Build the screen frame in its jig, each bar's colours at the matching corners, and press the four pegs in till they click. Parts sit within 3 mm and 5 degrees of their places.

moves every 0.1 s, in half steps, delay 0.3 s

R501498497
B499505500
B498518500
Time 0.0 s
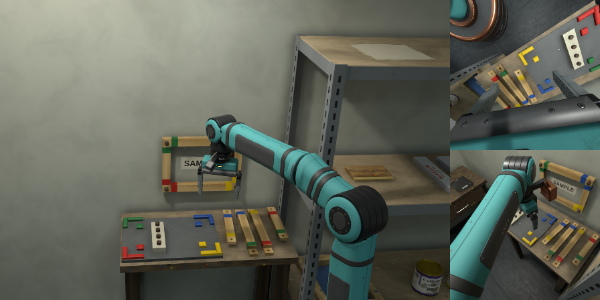C524 R507714640500600500401500514110

B496534500
B495547500
B495551501
B495546501
R504496498 B496532500
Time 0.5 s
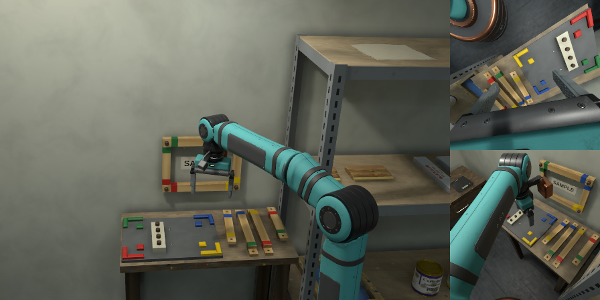C524 R498714640500600500401500514110

B498515500
hold
hold
hold
hold
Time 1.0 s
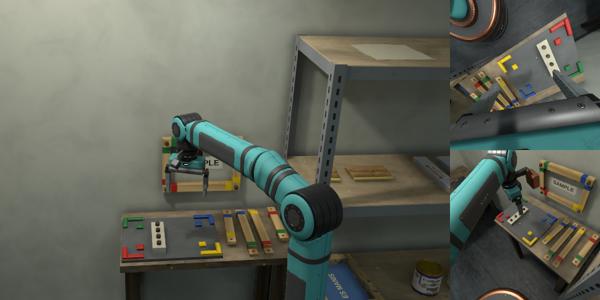C524 R481714640500600500401500513110

hold
hold
hold
R492512502500496500460
R481530507500492500460
R462562514500486500460
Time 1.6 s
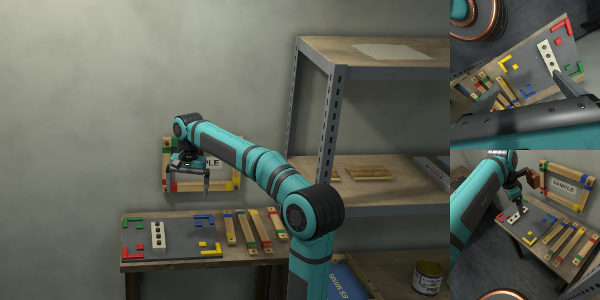C524 R481714641500600500401500513110

R445590520500482500480
R434610525500476500500
R426620527501474502500
R424624528501472502500
R426624527501474502500
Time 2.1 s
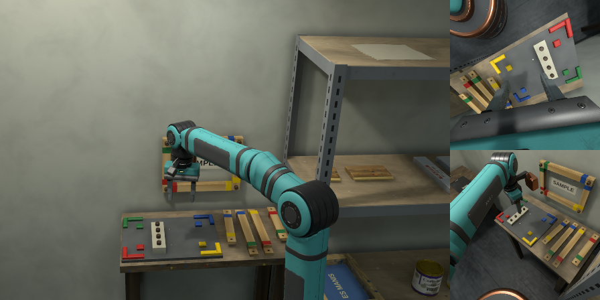C524 R475724643500600500400500506062

R434616525501476502500
R443604521501480502500
R462580514501486502500
R478556509
R490530503
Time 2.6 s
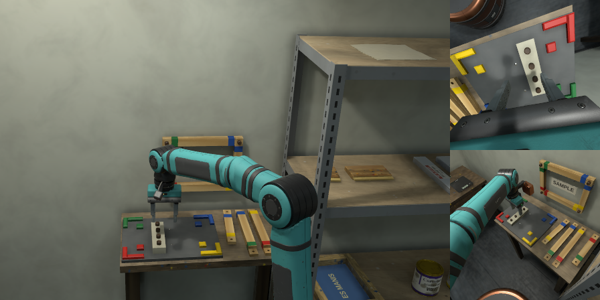C524 R461748649500600500401500488062

R497512499500498500500
hold
hold
hold
hold
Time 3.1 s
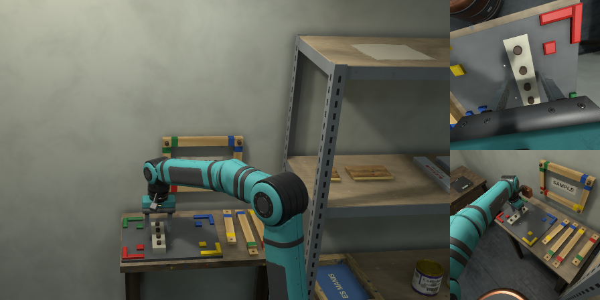C524 R456758650500600500401500483062

hold
R503494496
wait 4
R501506497
R501514497
R502528499
R502536499
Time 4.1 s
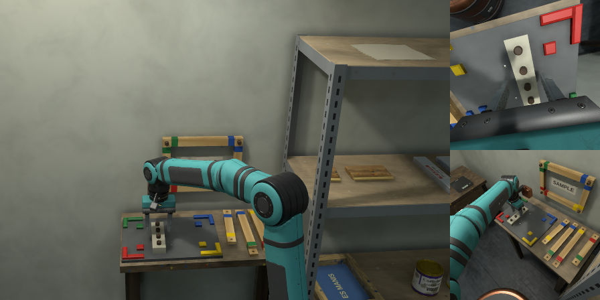C524 R457758650500600500402500483062

R502534499
R500526500
R499514498
R501508497501500502460
R501502497501500502460
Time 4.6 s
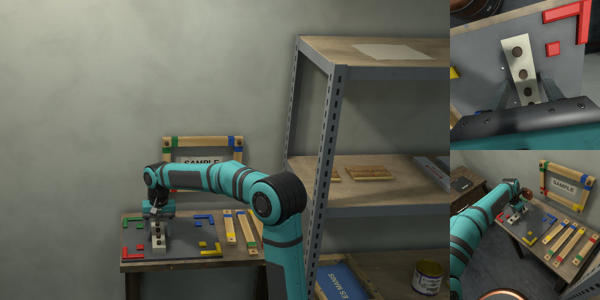C524 R457763650500600500402500483062

R504498498501500502460
R502498499500500500490
R504496498500500500490
R504490498500494500490
R504484500500484500500
R508482503500460500500
R511482504500436500500
